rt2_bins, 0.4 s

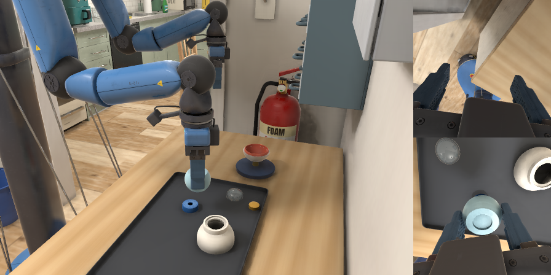R 434 -375 94, -1 -1 -100, 0 -100 1, 57. L 516 129 169, 0 0 -100, 0 -100 0, 94. Base. Camera 421 -995 473, 5 91 -42, 100 -6 0

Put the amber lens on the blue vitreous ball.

0 181 184 139 128 128 128 115 128 128 128 128 128 128 0 128 128 128
